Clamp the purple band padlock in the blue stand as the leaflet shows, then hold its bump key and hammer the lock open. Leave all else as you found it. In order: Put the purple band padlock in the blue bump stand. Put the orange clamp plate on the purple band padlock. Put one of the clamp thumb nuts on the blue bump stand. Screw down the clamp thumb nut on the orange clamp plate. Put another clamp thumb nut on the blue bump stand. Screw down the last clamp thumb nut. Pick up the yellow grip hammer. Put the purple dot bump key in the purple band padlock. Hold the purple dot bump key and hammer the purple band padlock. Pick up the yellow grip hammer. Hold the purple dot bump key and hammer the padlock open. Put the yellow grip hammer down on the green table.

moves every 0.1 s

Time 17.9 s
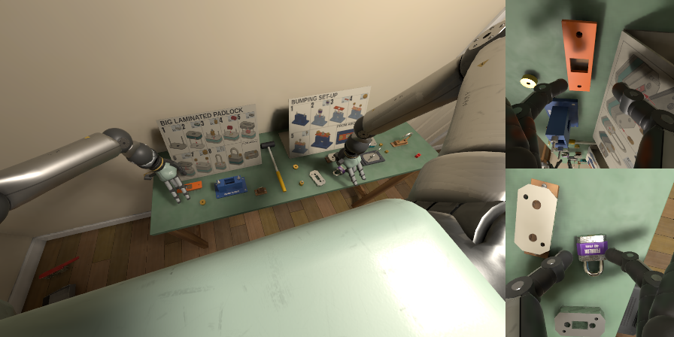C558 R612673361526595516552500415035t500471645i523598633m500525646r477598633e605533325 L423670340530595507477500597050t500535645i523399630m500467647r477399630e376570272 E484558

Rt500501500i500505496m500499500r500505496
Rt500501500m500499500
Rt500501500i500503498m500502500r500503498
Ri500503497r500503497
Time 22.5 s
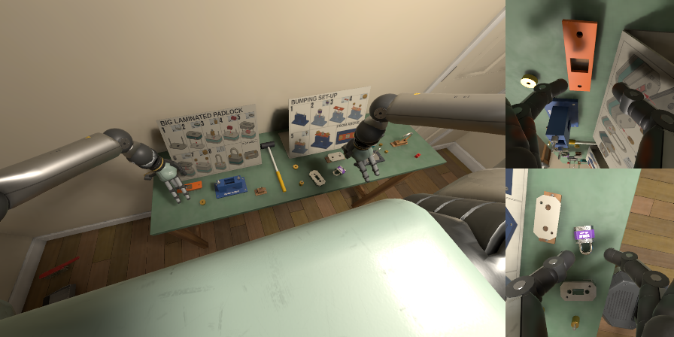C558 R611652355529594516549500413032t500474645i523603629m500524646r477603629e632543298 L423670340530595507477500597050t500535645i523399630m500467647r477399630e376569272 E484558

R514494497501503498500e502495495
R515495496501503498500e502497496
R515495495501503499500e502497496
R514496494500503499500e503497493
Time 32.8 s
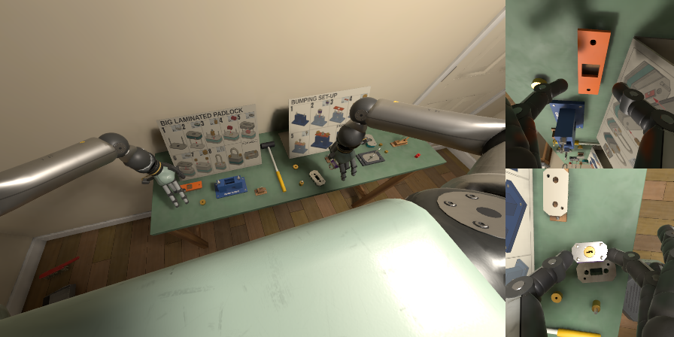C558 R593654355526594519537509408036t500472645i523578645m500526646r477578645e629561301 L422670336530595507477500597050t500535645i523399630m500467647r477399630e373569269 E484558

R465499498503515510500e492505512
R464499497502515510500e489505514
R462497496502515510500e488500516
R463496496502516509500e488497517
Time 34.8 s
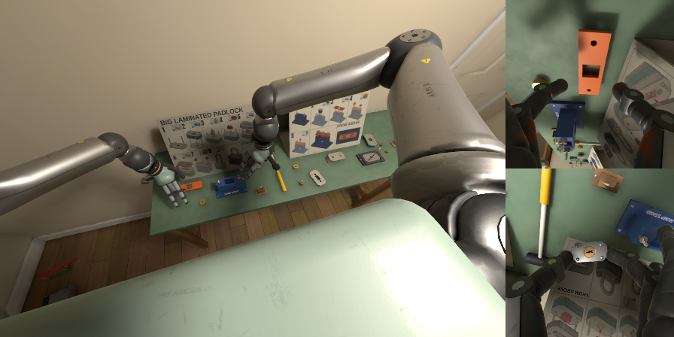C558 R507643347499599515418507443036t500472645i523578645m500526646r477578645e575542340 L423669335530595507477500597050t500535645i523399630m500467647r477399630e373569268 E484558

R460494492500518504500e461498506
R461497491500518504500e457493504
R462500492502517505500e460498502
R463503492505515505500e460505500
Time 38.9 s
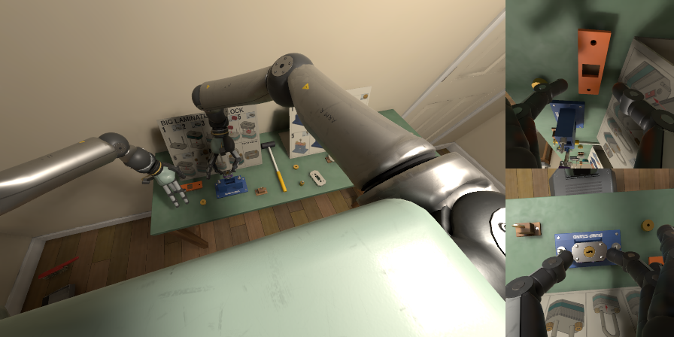C558 R475649341508586450403495476035t500472645i523578645m500526646r477578645e522550334 L423670336531595507477500597050t500535645i523399630m500467647r477399630e374569269 E484558

hold
R502499498
hold
R501499497
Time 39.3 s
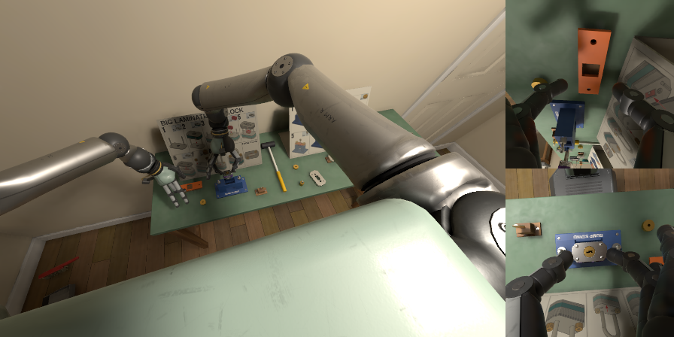C558 R475650341508587451403496476035t500472645i523578645m500526646r477578645e522550334 L423670336530595507477500597050t500535645i523399630m500467647r477399630e374569269 E484558

hold
hold
hold
R503503497499500497500
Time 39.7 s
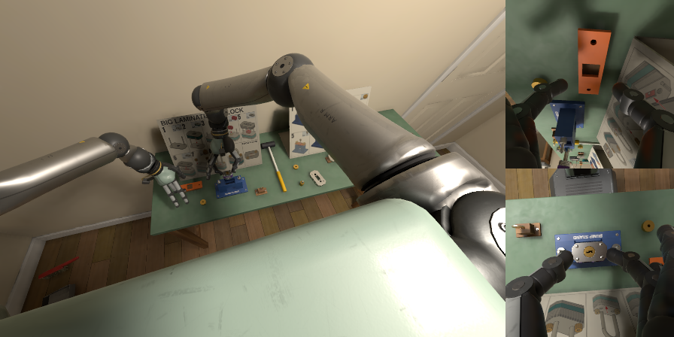C558 R475650341509586450403496476035t500472645i523578645m500526646r477578645e522550334 L423670336530595507477500597050t500535645i523399630m500467647r477399630e374569269 E484558

R503508497498499494500e472507485
R502510497499499496500e478507488
R501508498e489506494
R503508498
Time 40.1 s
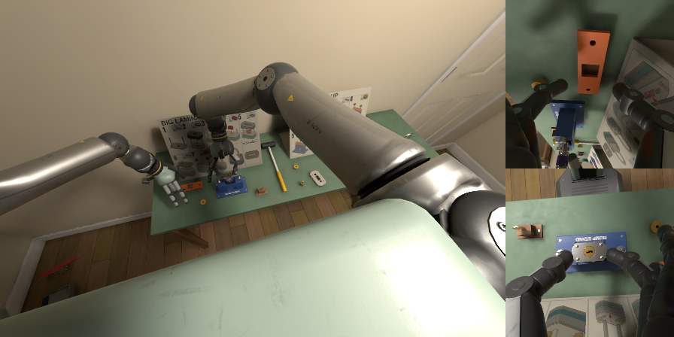C558 R475654340514585449403501475035t500472645i523578645m500526646r477578645e516553331 L423670336531595507477500597050t500535645i523399630m500467647r477399630e374569269 E484558

R504508499
R503506499
R501505498
R501504498
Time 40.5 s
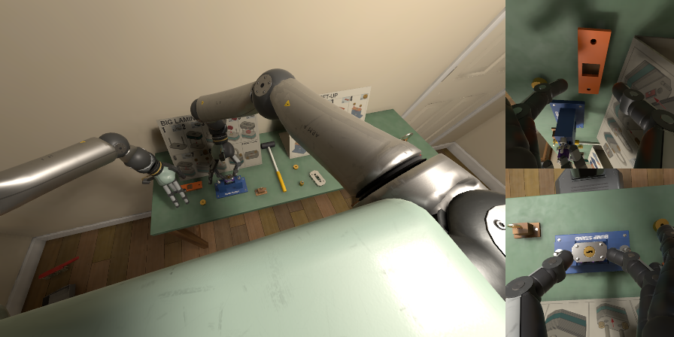C558 R475658340513585449403500475035t500472645i523578645m500526646r477578645e514555330 L423670336530595507477500597050t500535645i523399630m500467647r477399630e374569269 E484558

R502503498
R502503498
R503503498
hold
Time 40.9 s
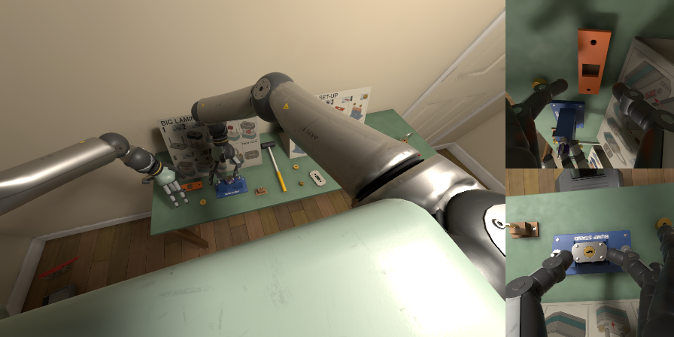C558 R475659340514585449403501475035t500473645i523578645m500526646r477578645e514557330 L423670336530595507477500597050t500535645i523399630m500467647r477399630e374569269 E484558

R502499499
hold
hold
R501501499
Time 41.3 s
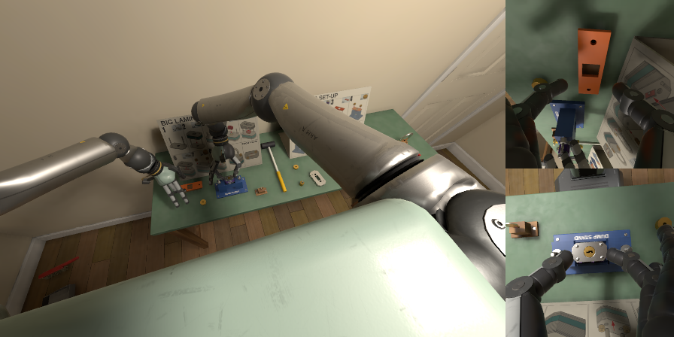C558 R475659341513585449403500475035t500473645i523578645m500526646r477578645e514557330 L423670336530595507477500597050t500535645i523399630m500467647r477399630e374569269 E484558

R501504499
R502505498
R502505498
R502504498
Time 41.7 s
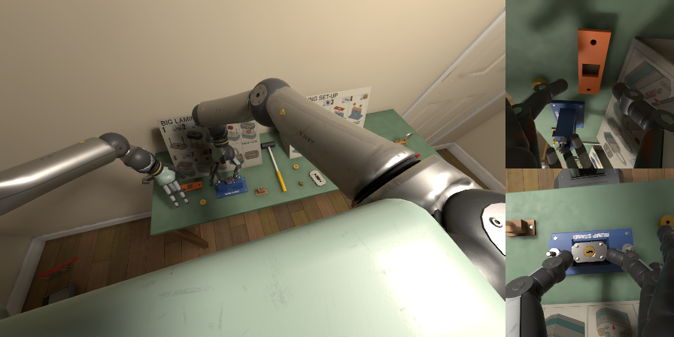C558 R475662341513585449403500475035t500472645i523578645m500526646r477578645e512559329 L423670336530595507477500597050t500535645i523399630m500467647r477399630e374569269 E484558

R502503498
R502503498
R502502498
hold
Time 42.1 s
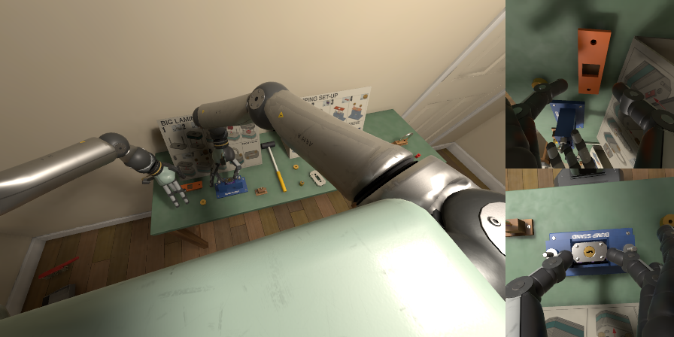C558 R475664340514585449403501475035t500472645i523578645m500526646r477578645e512561328 L423670336530595507477500597050t500535645i523399630m500467647r477399630e374569269 E484558

hold
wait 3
R503498499
hold
hold
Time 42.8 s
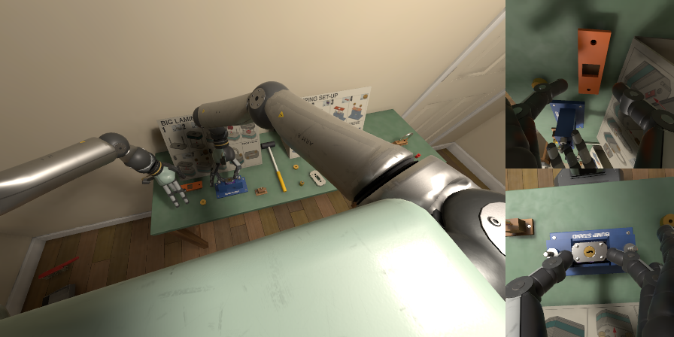C558 R475664341513585449403500475035t500473645i523578645m500526646r477578645e512561328 L423670336530595507477500597050t500535645i523399630m500467647r477399630e374569269 E484558

R502499499t500507499m500487497 Lt500499500m500502500
Rt500502500m500496499 Li500499499
Rt500499500m500501500 Lt500495499i500500499m500508498r500500499
Lt500499500i500499499m500501500r500499499
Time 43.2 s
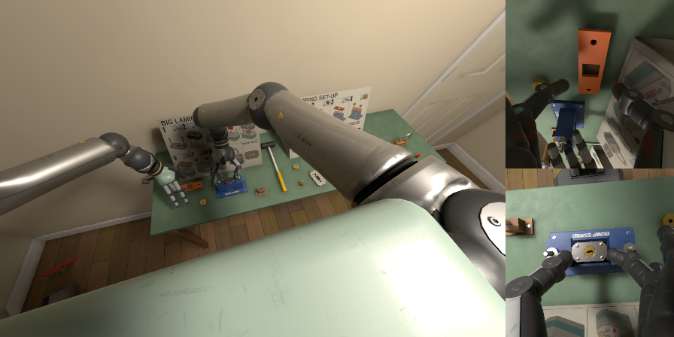C558 R475664341513585449403501475038t500472645i523578645m500527647r477578645e512561328 L423670336530595507477500597045t500534644i523400631m500470646r477399631e374569269 E484558

Rt500499500 Lt500499500i500498498m500502500
Rt500499500m500501500 Lt500499501m500498501
Rt500497500m500503500 Li500496496r500496496
Rt500496500
hold
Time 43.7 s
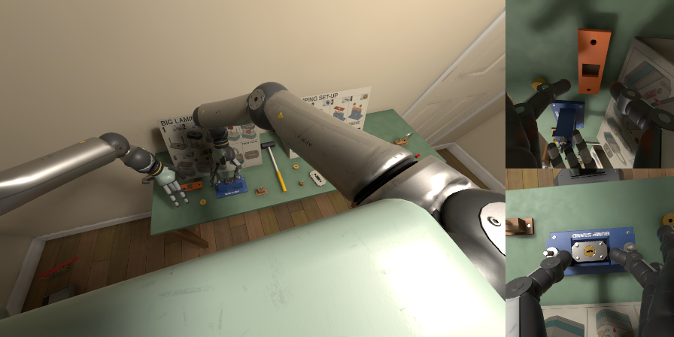C558 R475664341513585449403500475042t500470645i523578645m500530647r477578645e512561328 L423670336530595507477500597043t500532645i523400632m500471647r477400631e374569269 E484558

Rt500496500 Lr500498498
R503497498t500496500 L502500499
R503487498 L504508500
R505476499500498501500t500496500 L505516501500499501500
